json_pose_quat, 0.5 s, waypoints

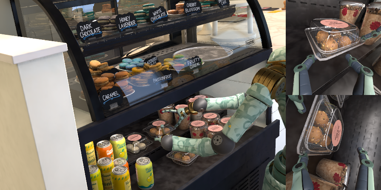R 574 192 660, 77 46 -44, 33 30 89, 83, tips 0 -50 96, 0 49 97. L 546 271 609, 77 -56 -30, -57 -82 5, 45, tips 0 28 97, 0 -28 97. Camera -503 1288 1342, 71 -62 -33, -68 -72 -10
{"right": {"position": [0.574, 0.192, 0.660], "rotation": [0.281, 0.386, 0.756, 0.447], "gripper": 0.083, "thumb": [0.000, -0.050, 0.096], "index": [0.000, 0.049, 0.097]}, "left": {"position": [0.546, 0.271, 0.609], "rotation": [0.196, 0.773, -0.230, 0.557], "gripper": 0.045, "thumb": [0.000, 0.028, 0.097], "index": [0.000, -0.028, 0.097]}}

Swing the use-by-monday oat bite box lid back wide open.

{"right": {"position": [0.577, 0.196, 0.657], "thumb": [0.000, -0.049, 0.096]}, "left": {"position": [0.548, 0.269, 0.610], "rotation": [0.187, 0.779, -0.219, 0.557], "gripper": 0.044, "thumb": [0.000, 0.028, 0.096], "index": [0.000, -0.027, 0.097]}}
